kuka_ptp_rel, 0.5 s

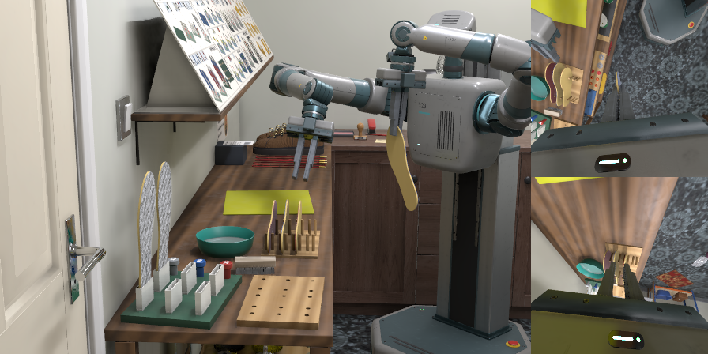R joints 104 17 -97 88 77 -62 -143, 762 44 957, 51 28 -81, -61 78 -11, 19. L joints 125 40 -99 100 115 -96 -50, 576 220 1082, 8 -2 -100, -94 32 -9, 3. Torso joints 563. Base. Camera 2211 1655 1446, -62 -75 -22, -77 64 -1

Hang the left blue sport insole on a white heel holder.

R: PTP_REL {A1 -10.96, A2 6.92, A3 3.85, A4 1.68, A5 -13.66, A6 20.51, A7 0.76}
L: PTP_REL {A1 -0.02, A2 0.15, A3 0.00, A4 0.08, A5 -0.02, A6 0.02, A7 -0.06}
L: GRIP(0.2)
